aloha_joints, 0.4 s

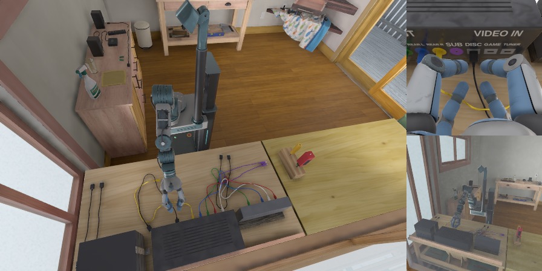R joints -67 -11 25 113 -7 -7 128, 195 708 115, 3 76 -65, 69 -48 -54, 34, tips 0 -26 157, 27 0 157, 0 27 157, -27 0 157. Torso joints 557. Base. Camera 179 956 1083, -20 -54 -82, -96 26 7
[-1.176, -0.191, 0.432, 1.973, -0.128, -0.123, 2.231, 0.21, 0.000, -0.026, 0.157, 0.027, 0.000, 0.157, 0.000, 0.027, 0.157, -0.027, 0.000, 0.157, 0.557, 0.000, 0.000, 0.000]

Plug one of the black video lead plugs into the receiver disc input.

[-1.189, -0.183, 0.581, 1.879, -0.127, -0.167, 2.231, 0.19, 0.000, -0.024, 0.157, 0.025, 0.000, 0.157, 0.000, 0.025, 0.157, -0.025, 0.000, 0.157, 0.557, 0.000, 0.000, 0.000]
